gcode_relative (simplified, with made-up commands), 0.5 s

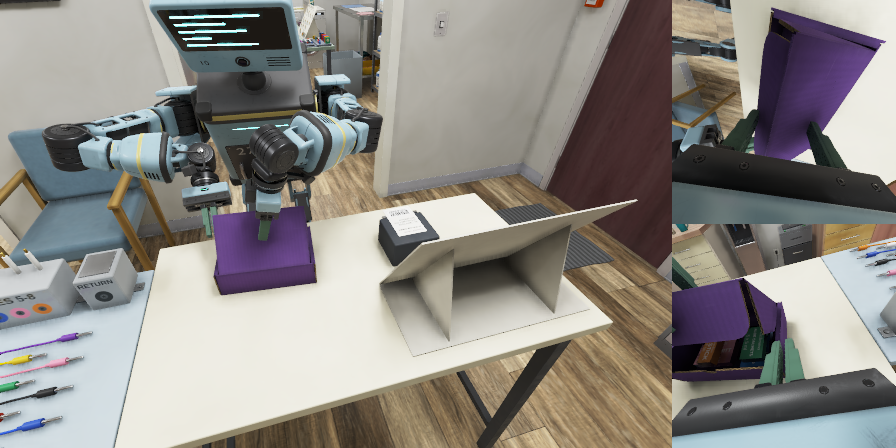R 525 -132 94, 84 11 -52, 13 -99 0, 6. L 576 0 143, -18 -25 -95, 98 0 -19, 67. Base. Camera 1200 84 618, -77 11 -62, 16 99 -2

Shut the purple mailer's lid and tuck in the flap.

T1 G91 G1 X34.2 Y0.6 Z0.9 A-0.5 B2.4 C2.5 S0.0
T2 G91 G1 X0.0 Y0.0 Z0.0 A0.0 B0.0 C0.0 S67.2
